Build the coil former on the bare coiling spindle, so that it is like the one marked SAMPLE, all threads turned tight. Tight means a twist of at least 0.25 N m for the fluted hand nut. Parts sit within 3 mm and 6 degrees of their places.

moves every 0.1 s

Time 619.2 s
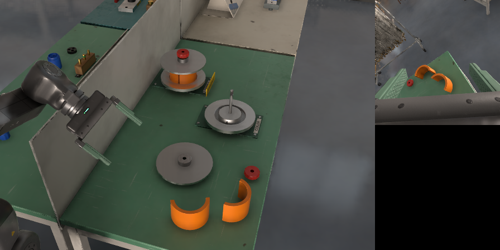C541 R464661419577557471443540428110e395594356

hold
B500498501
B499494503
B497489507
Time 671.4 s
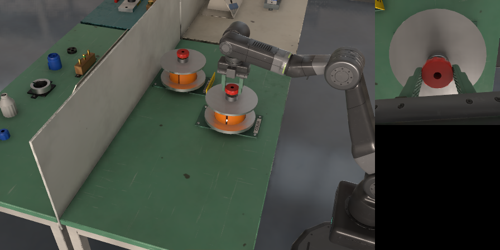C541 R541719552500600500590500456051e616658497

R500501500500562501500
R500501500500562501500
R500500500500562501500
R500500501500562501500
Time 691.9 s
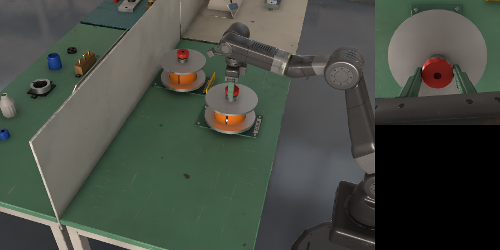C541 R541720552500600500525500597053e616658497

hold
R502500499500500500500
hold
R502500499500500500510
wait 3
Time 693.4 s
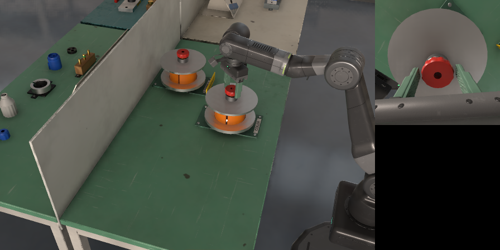C541 R542720552501600500443500582063e616658497

R501499500500442500500
R501499500500443500500
R500500499500443500500
R500500499500443500500
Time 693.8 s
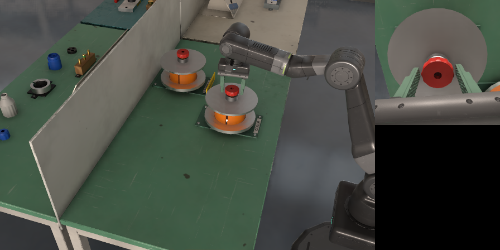C541 R542720552500600500401500512063e616658497

R501499499500442500500
R501499499500442500500
R501499500500443500500
R501500500500443500500
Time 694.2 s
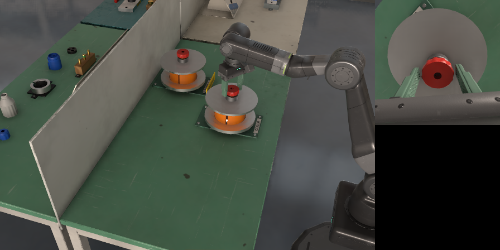C541 R542720552500600500419500442063e617658497

R501499499500443500500
R501499499500443500500
R501499499500442500500
R501500500500442500500
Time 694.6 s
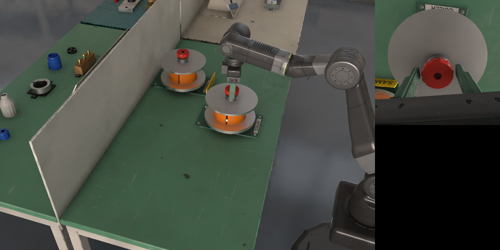C541 R542720552500600500500500400063e617658497

R501499500500443500500
R500499499500443500500
R500499499500443500500
R501500499501443500500
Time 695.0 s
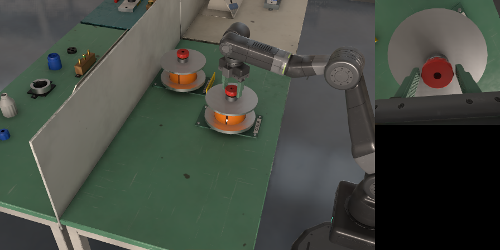C541 R542720552500600500574500433063e616658497

R501499500501443500500
R501499499500442500500
R501499499500446500460
R501499500500466501460
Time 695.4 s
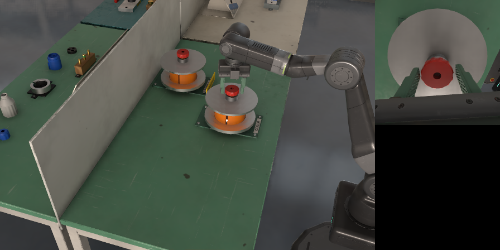C541 R542720552500600500600500506063e616658497

R501499500500487500460
R501500500500498500500
hold
R501499499
